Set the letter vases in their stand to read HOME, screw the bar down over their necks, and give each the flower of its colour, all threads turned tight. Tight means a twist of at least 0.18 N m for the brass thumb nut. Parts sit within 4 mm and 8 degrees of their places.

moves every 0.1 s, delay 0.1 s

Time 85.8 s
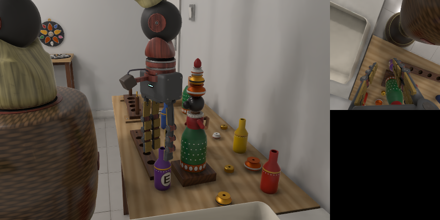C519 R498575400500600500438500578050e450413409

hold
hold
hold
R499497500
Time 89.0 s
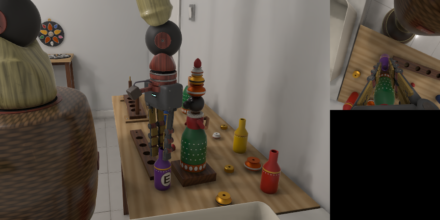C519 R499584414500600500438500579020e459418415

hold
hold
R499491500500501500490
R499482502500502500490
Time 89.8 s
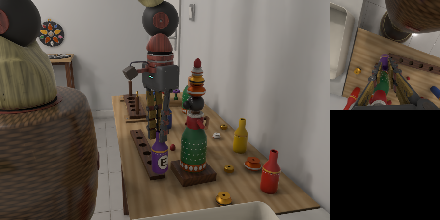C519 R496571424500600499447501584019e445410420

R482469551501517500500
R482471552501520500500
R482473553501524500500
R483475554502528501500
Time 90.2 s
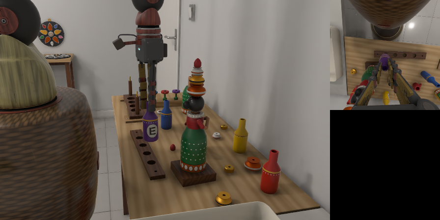C519 R488559447501600498474502597019e430405425

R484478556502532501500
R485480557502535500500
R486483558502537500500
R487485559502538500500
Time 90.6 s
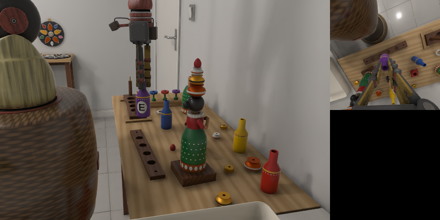C519 R482550472501600499524501597019e426403429

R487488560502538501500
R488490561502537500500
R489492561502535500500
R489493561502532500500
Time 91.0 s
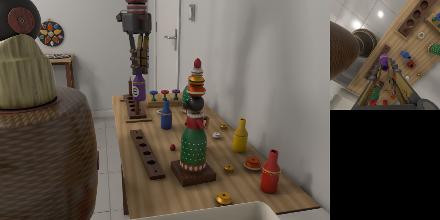C519 R477547498501600499571500570019e429404439

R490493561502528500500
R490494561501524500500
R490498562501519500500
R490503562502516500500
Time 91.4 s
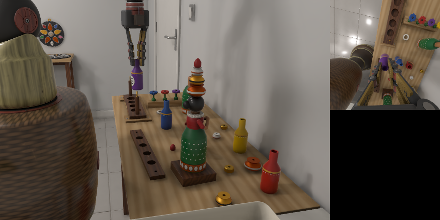C519 R472545525501600498592500540019e433409455

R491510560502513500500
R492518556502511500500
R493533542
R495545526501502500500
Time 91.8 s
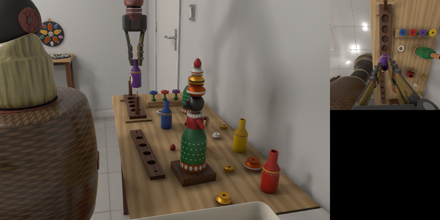C519 R469554549500600499597500526019e436418473

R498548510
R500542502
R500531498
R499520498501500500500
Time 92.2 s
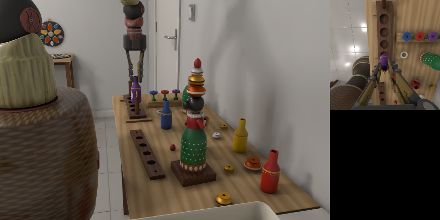C519 R469572551500600499597500525019e440428483

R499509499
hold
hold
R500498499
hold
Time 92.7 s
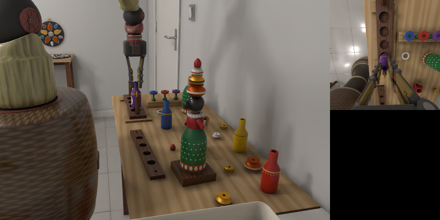C519 R469575551500600500597500525019e440429484

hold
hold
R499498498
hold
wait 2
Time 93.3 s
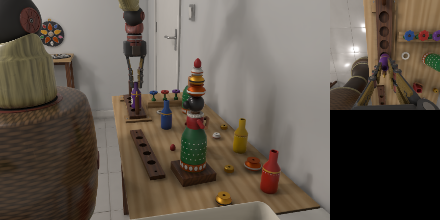C519 R469575551500600500597500525019e441429484

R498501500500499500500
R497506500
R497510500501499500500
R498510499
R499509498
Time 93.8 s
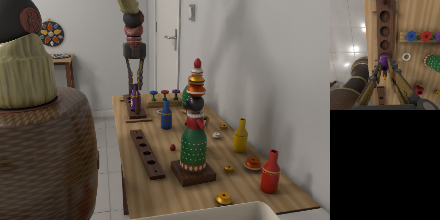C519 R468579552500600500596500527019e441432486

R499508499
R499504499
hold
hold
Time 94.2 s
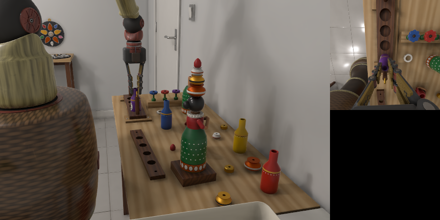C519 R468582552500600500596500526019e441433487

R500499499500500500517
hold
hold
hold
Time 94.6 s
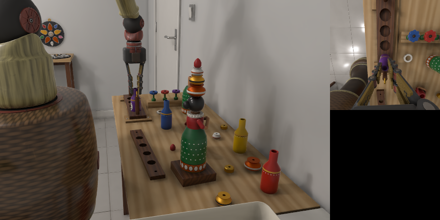C519 R468582552500600500596500527019e442433487

hold
hold
hold
hold
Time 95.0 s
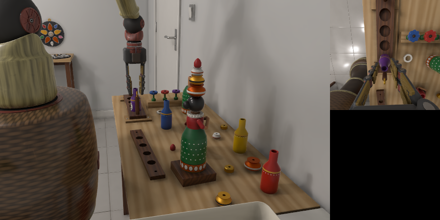C519 R468583552500600500596500526036e442433487

hold
hold
R499490499
R499481498
R501472497
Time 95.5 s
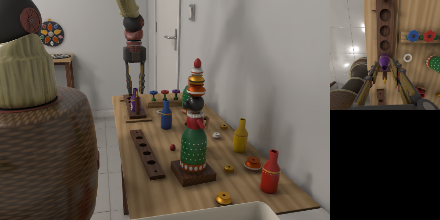C519 R468579552500600500596500526036e441431485

R505469492500501500514
R518477480500503500500
R530489465499504500500
R539496456499504500500
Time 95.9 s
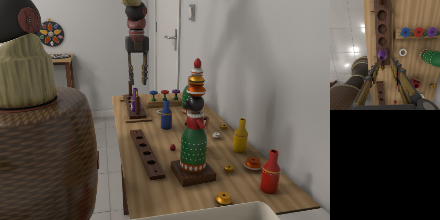C519 R475570543500600500597500523038e443425477

R541497453500504500500
R541498453500504500500
R540498455499505499500
R534501460499504499500
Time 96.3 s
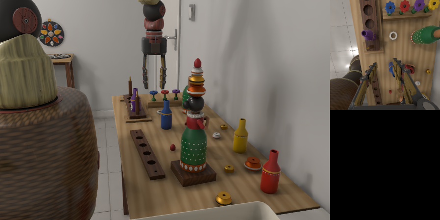C519 R494570524500600501599500517050e451422467

R527504468499503499500
R515509481499502499500
R505513493
R500509499
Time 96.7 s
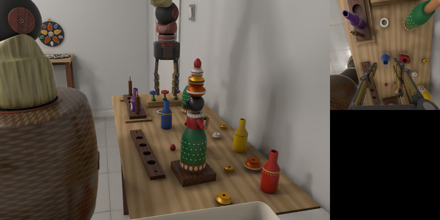C519 R502574515500600500599500513050e456424464

R499502500500500500500
hold
hold
R500502499500506500500
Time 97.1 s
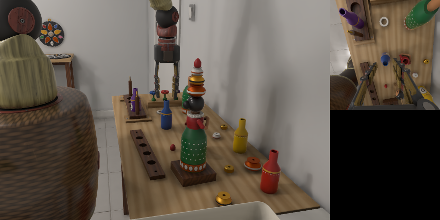C519 R502575515500600500599500513050e456424465

R500507499500511500500
R500512499500512499500
R501514499500511499464
R500514499
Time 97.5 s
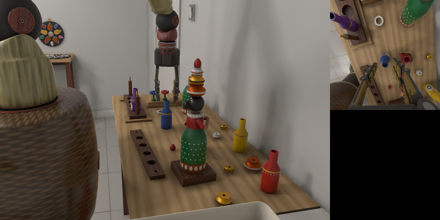C519 R502580515500600500600500497050e458427467

R499513498500502500500
R499507498
R499501499
R499498499
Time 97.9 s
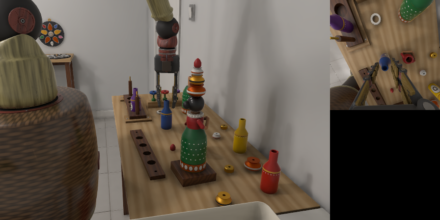C519 R502584515500600500600500495031e460430469

hold
hold
hold
hold
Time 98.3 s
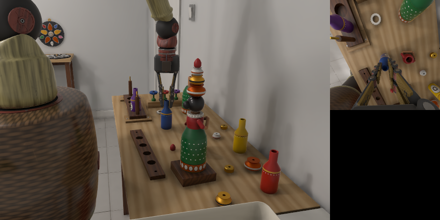C519 R502584515500600500600500495019e460430469

R499491499500499500490
R499483500500497500490
R496477508501493500490
R491474518501488500500
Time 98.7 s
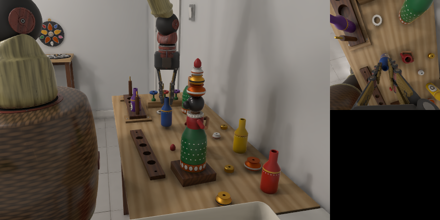C519 R502579516500600500600500500019e458427467

R484476530500479500500
R481479539500472500500
R480482540500466500500
R481483535500462500500
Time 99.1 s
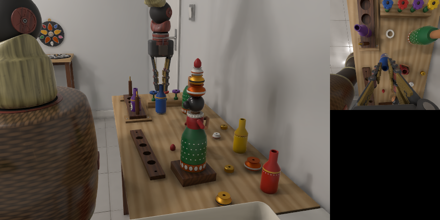C519 R494570532501600499592500539019e451425472

R483484530501460501500
R485485526501460501500
R486486525501460501500
R486487525500459500500
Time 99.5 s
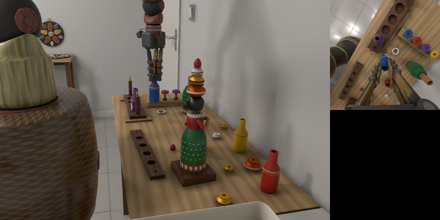C519 R487564545500600500553500585019e447425476

R486487525500459500500
R486487525500460500500
R486487525500460501500
R483487525501460501500
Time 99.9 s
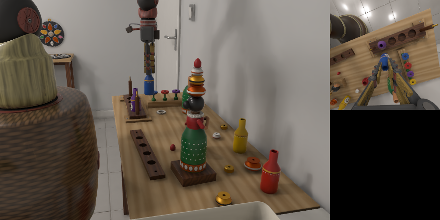C519 R481560557500600499494501600019e444426481

R476488523501460501500
R468493519500460500500
R465508513500464500500
R469523507501469500500
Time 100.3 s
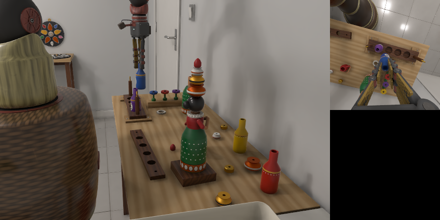C519 R469559566500600500440500580019e438427485

R482533501501476501500
R495533499500484501500
R501526498500492500500
R500517498501497500500
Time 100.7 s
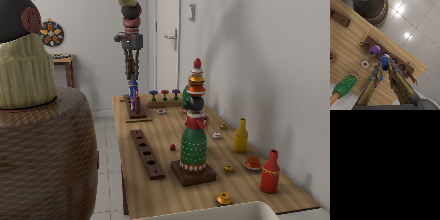C519 R465573566500600499421500561019e439434491

R499506498501499500500
hold
R499497499
hold
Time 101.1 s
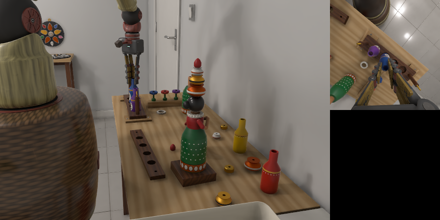C519 R464575566500600500420500560019e439434491

hold
R500502499
R499507498
R499510498501500499500
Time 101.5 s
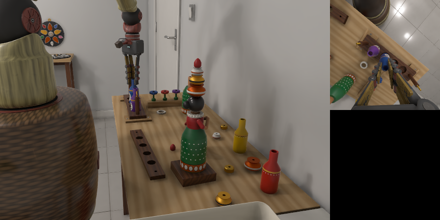C519 R465577566500600500420500561019e439436492

R499511499
R499510498
R499508498501500500500
R500504499
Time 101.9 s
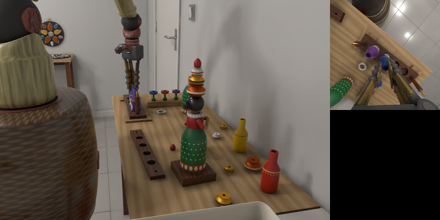C519 R464582566500600501420500561019e440438494

hold
R499499499
hold
R499500499500500500517
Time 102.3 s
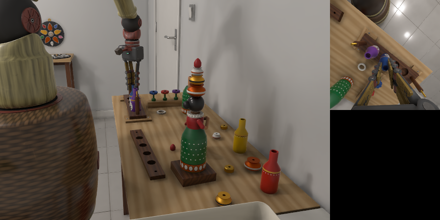C519 R465582566500600501420499561019e440438494

hold
hold
hold
hold
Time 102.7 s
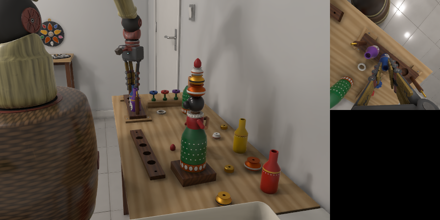C519 R465583566500600501420499561025e440439494

hold
hold
hold
hold
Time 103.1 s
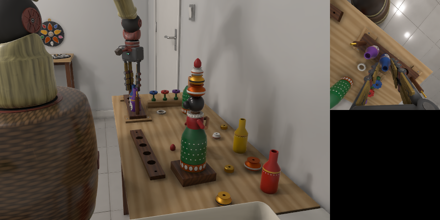C519 R464583566500600501420499561036e440438494

hold
R500490499
R500481499
R501473497
R504471493500502500514
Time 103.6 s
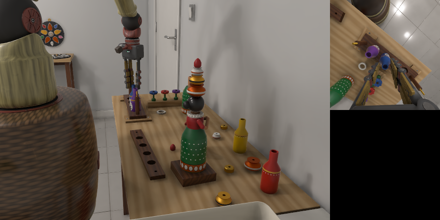C519 R465578566500600502420499561036e439435491

R516477482500504500500
R529487468500505500500
R538494460499506500500
R541497457499508500500
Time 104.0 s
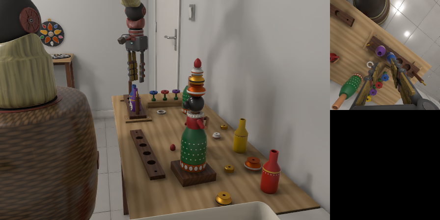C519 R474570556500600502424499565041e443429483

R541498456499511500500
R541498456500513499500
R541498456500515499500
R542498455499517499500
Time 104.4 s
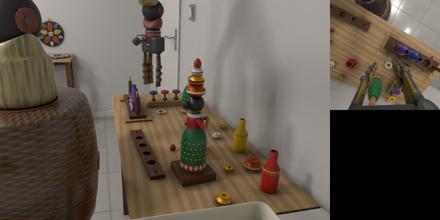C519 R492570538500600502437499577050e452426473

R542499455499518500500
R542499456499520500500
R542498456499521499500
R542498456499521499500
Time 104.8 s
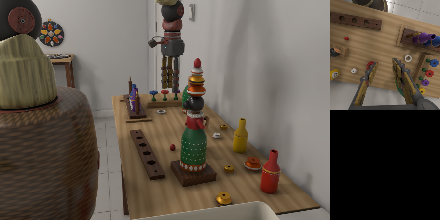C519 R511570519500600501461499592050e461425464

R542498456499521499500
R542498456499520499500
R542498456499519499500
R542498456499517499500
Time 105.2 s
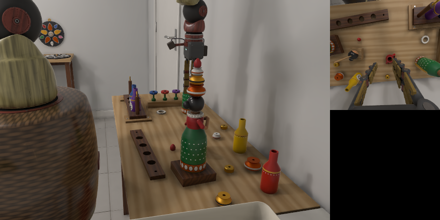C519 R530570500500600501491499600050e470426455

R542498456499514500500
R542499456499512500500
R543498457500510499500
R541499458500508499500
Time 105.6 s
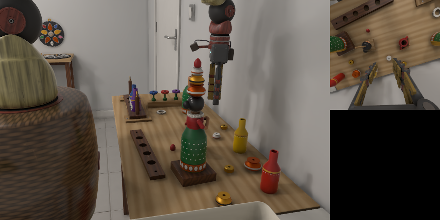C519 R548570481499600501512500599050e479429446

R535501463499506499500
R527504471499505499500
R515508484499503499500
R504512495
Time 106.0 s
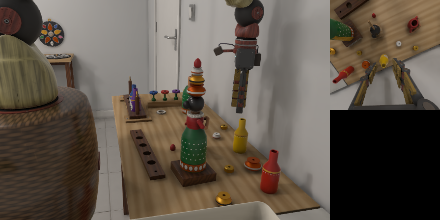C519 R563572466500600501521499598050e487434441

R499508500
hold
R499498499
hold
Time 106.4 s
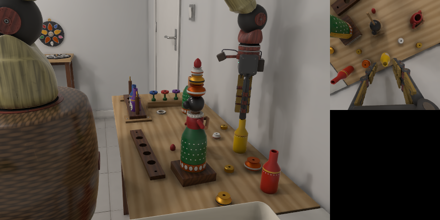C519 R563575466500600500521500598050e487435441

hold
hold
R501504499
R502509500
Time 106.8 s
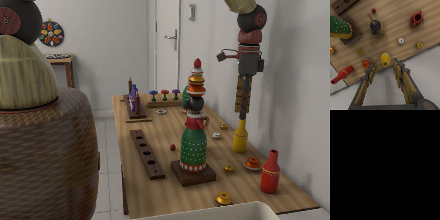C519 R563576466500600500521500598050e488436441

R502514499
R501515499500501500464
R499514499
R499510499
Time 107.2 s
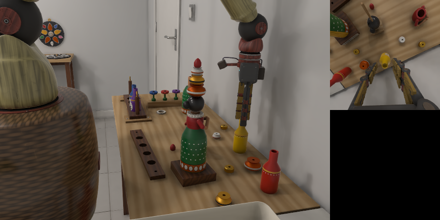C519 R564583466500600500522501598050e491440442

R499504499
hold
R499499499
hold
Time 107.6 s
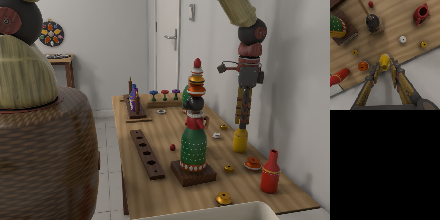C519 R564584466500600500522500598023e492441443

hold
hold
hold
R499491499501499500490
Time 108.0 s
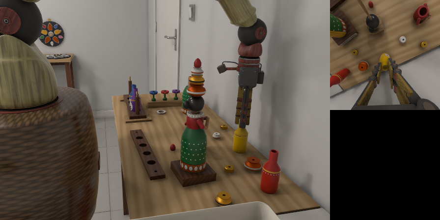C519 R564584466500600500522500598019e492441443

R497483501501499500490
R492476510500499500490
R484475522500497500500
R476478535500495500500
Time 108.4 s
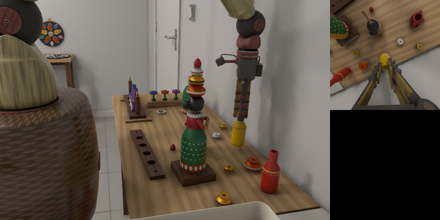C519 R561576471500600500519500598019e487435444

R469482544500494500500
R467485548500493500500
R467485548500492501500
R467485547501491501500
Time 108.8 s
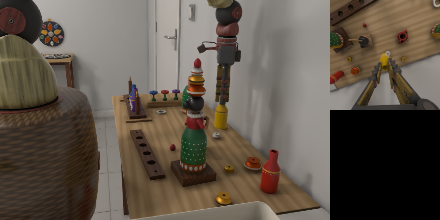C519 R547570492500600499508501600019e477430453

R467484547501489501500
R467484547501487500500
R467484548501486500500
R466485548501485501500
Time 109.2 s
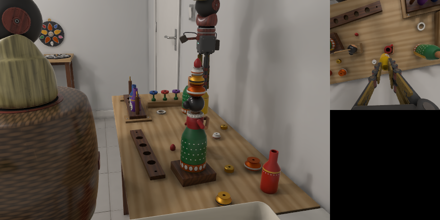C519 R533564513501600500490500599019e468427462

R467485549500484501500
R467486548500482501500
R467485548501482501500
R467485548501482500500
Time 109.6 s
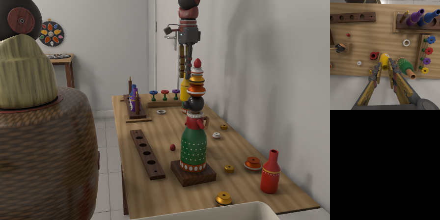C519 R518558535500600499465501594019e461427471

R467484548501482500500
R465486547501482501500
R464487546501483501500
R460490543501484500500
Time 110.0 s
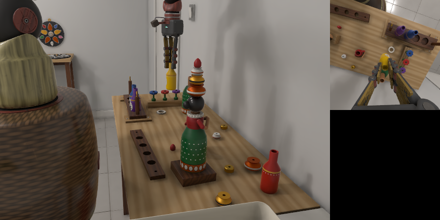C519 R503553557500600499441500581019e454429480

R455493539501486500500
R451495533501487500500
R448499528501489500500
R445502524501490501500
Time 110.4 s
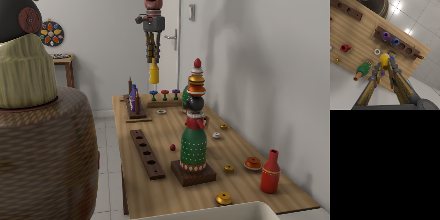C519 R482552572501600500426501567019e444430488

R446507521500491501500
R455520517500493501500
R467533512501495501500
R483540505501496501500
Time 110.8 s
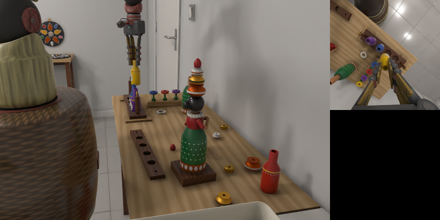C519 R462561580500600499419500559019e437435495

R495537501501497500500
R500529498501498500500
R500518498
R499507498
